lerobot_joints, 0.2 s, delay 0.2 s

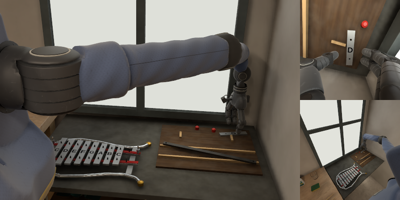R joints 88 48 -114 41 -70 18 72, 884 -762 61, 2 0 -100, 97 26 2, 66, tips 0 -45 173, 15 43 174, -15 43 174. Torso joints 756. Base. Camera -579 -538 827, 90 12 -41, 13 -99 2
{"j1.pos": 88.5, "j2.pos": 47.7, "j3.pos": -114.1, "j4.pos": 41.0, "j5.pos": -70.4, "j6.pos": 17.7, "j7.pos": 72.1, "grip.pos": 43, "thumb_x.pos": 0.0, "thumb_y.pos": -45.1, "thumb_z.pos": 172.9, "index_x.pos": 15.2, "index_y.pos": 43.1, "index_z.pos": 173.6, "middle_x.pos": -15.2, "middle_y.pos": 43.1, "middle_z.pos": 173.6, "t1.pos": 756.3, "forward.pos": 0.0, "left.pos": 0.0, "turn_left.pos": 0.0}

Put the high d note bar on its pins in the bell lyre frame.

{"j1.pos": 88.2, "j2.pos": 48.9, "j3.pos": -114.6, "j4.pos": 43.1, "j5.pos": -67.0, "j6.pos": 17.5, "j7.pos": 73.7, "grip.pos": 27, "thumb_x.pos": 0.0, "thumb_y.pos": -31.6, "thumb_z.pos": 159.1, "index_x.pos": 15.2, "index_y.pos": 31.2, "index_z.pos": 160.4, "middle_x.pos": -15.2, "middle_y.pos": 31.2, "middle_z.pos": 160.3, "t1.pos": 756.4, "forward.pos": 0.1, "left.pos": 0.1, "turn_left.pos": 0.1}
